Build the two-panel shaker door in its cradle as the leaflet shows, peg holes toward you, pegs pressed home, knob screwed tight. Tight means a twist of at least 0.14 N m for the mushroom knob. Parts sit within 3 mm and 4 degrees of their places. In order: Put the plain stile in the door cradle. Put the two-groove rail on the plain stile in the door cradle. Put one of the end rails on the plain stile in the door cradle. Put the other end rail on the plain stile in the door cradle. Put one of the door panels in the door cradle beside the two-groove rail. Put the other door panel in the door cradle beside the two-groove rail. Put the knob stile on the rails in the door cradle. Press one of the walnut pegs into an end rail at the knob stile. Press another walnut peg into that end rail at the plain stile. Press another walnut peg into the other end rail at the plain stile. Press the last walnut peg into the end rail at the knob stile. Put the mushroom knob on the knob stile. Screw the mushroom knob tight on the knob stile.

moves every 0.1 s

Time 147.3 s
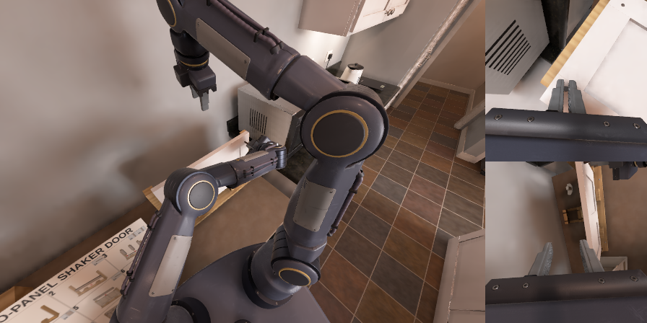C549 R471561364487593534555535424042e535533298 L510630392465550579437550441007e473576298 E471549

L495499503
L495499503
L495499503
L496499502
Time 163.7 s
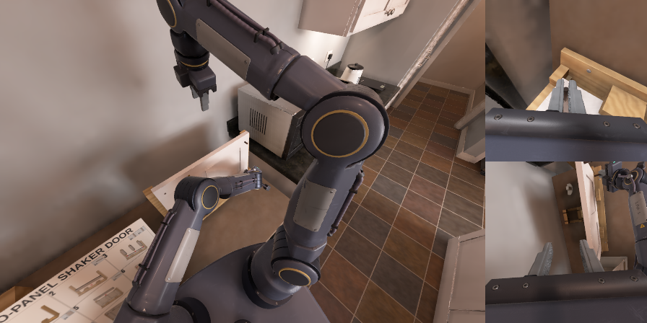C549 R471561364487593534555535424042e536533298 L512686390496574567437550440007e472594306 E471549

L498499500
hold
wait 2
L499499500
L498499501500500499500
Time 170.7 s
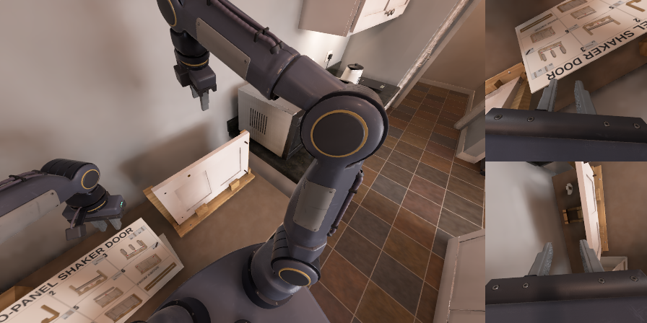C549 R471561364487593534555535424042e536533298 L398626295482597487404480481027e410538231 E471549

L439502466484509500500e486507501
L441504466484509499500
L441507466484509499500
L443511468485509499500
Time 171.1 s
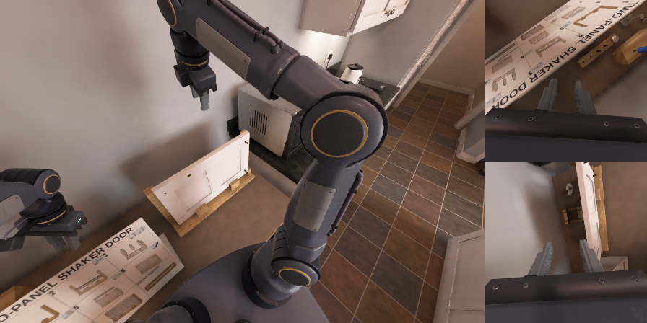C549 R471561364487593534555535424042e536533298 L374628282481593468402479498027e405540232 E471549

L443515467485508498500
L444519467485508497500
L445523468485508497500
L450529470485508497500
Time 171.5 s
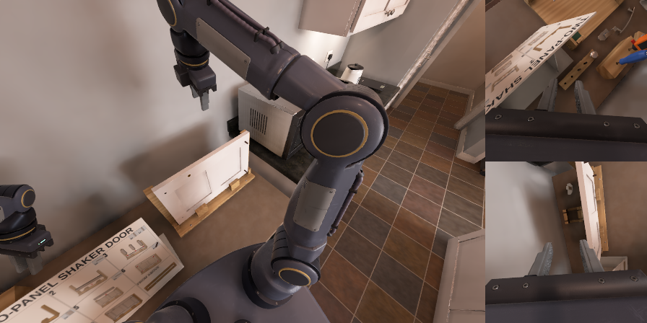C549 R471561364487593534555535424042e536533298 L354634271480586453402484512027e396547238 E471549

L453535471485508496500
L459542473485507496500
L465548477486506496500e467541520
L472555481489505497500
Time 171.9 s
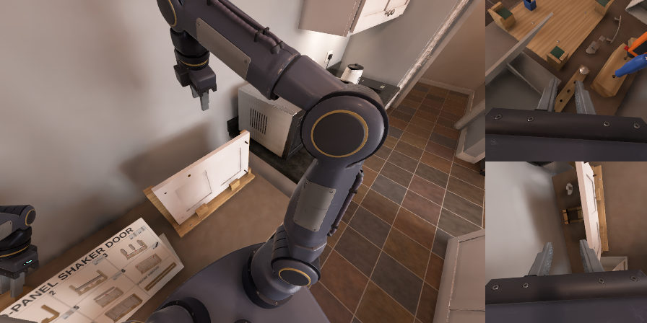C549 R471561364487593534555535424042e536533298 L333652258480574436403495525027e383561246 E471549

L478558486492504497500
L486557490
L492551495498501500500
L496543497
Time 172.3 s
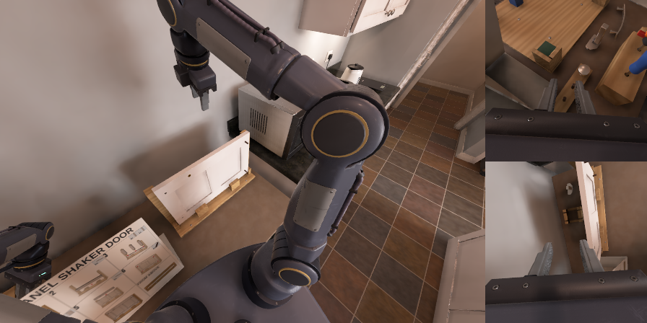C549 R471561364487593534555535424042e536533298 L327672254480570431404500528027e374578253 E471549

L498533498
L500518499
hold
hold
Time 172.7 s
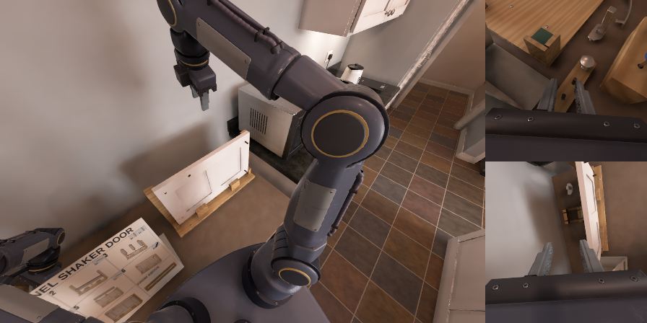C549 R471561364487593534555535424042e536533298 L326684253480569431404500528027e372584255 E471549

hold
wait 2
L502498500
hold
L502499500
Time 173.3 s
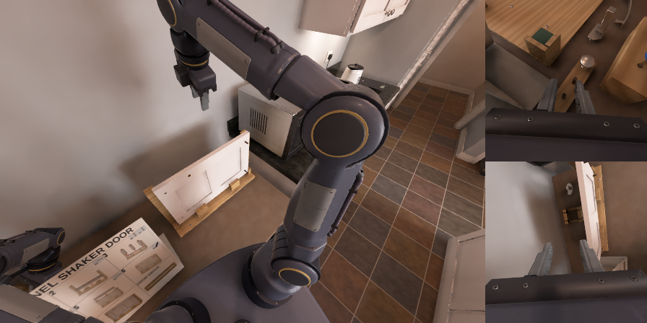C549 R471561364487593534555535424042e536533298 L326684254479569431404500528027e372584255 E471549

hold
hold
L501506500
L501513500
L502518499e494516500
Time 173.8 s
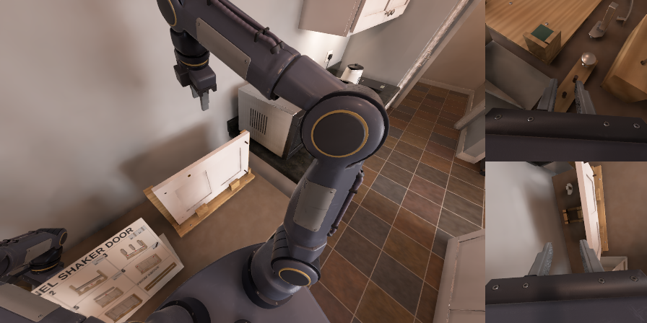C549 R471561364487593534555535424042e536533298 L326687254480569431404500528027e372586256 E471549

L501518499e495516501
L501517499
L501512500
L501506500
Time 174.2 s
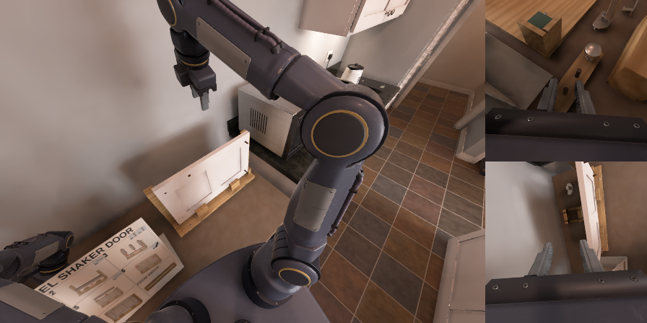C549 R471560364487593534555535424042e536533298 L326694254480569431404500528027e370592257 E471549

hold
hold
L501499500500501500473
hold
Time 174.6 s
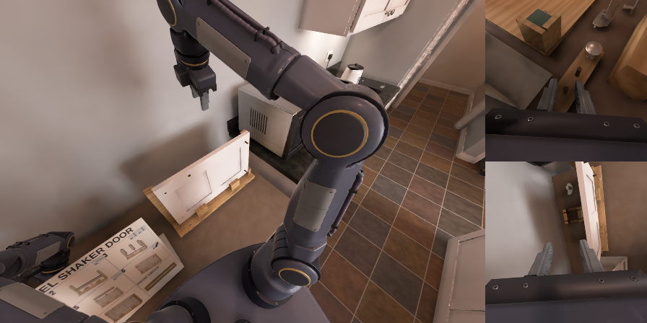C549 R471560364487593534555535424042e536533298 L326694254479569431404500529027e370592257 E471549

L501499500500500500500
hold
hold
hold
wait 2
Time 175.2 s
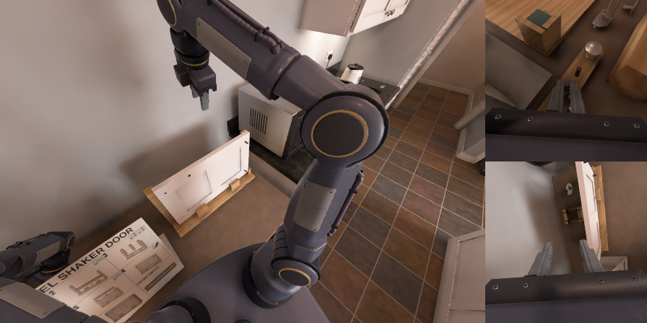C549 R471560364487593534555535424042e536533298 L326694254479569431404500529007e370592257 E471549

L501488499
L502477499
L503465501501500500500
L506461505502499501500
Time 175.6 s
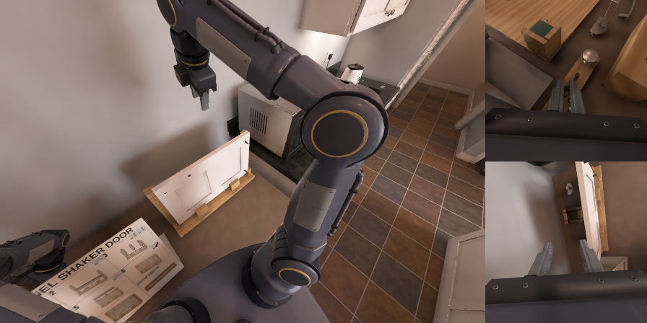C549 R471560364487593534555535424042e536533298 L326689254479569431404500529007e372586255 E471549

L512457515508497503500
L520454525514496504500
L528455532520495505500e521453477
L532459533522493505500
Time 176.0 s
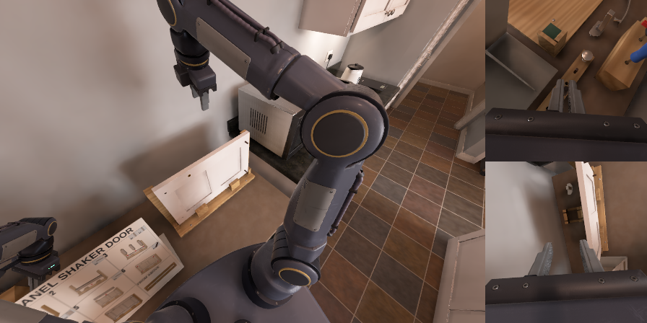C549 R471560364487593534555535424042e536533298 L333669263478580444403490524007e379568249 E471549

L535462533523492504500
L538464534523492503500
L541466533523491502500
L544467534523491501500
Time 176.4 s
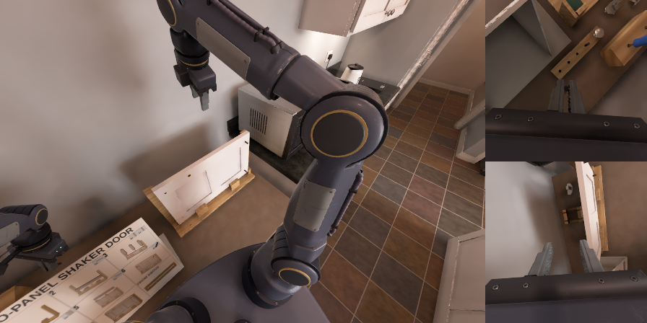C549 R471561364487593534555535424042e536533298 L348654276479593469402480507007e390552239 E471549

L546469532523491500500
L547471530523491500500
L548472528522490499500
L550472528523490497500
